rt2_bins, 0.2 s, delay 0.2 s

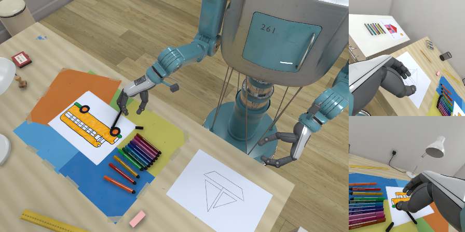R 463 -385 149, 40 -8 -91, 54 -78 30, 28, tips 15 25 124, 21 67 125, 4 68 125. L 452 63 174, 33 -87 -37, -68 -49 54, 30, tips 15 -24 124, 21 -68 125, 4 -71 125. Camera 850 -40 875, -49 -23 -84, -40 92 -2

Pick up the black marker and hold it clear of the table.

0 120 114 118 134 145 106 187 128 126 129 128 130 129 128 128 128 133 123 125 129 144 140 166 128 128 128 128 128 128 128 128 127
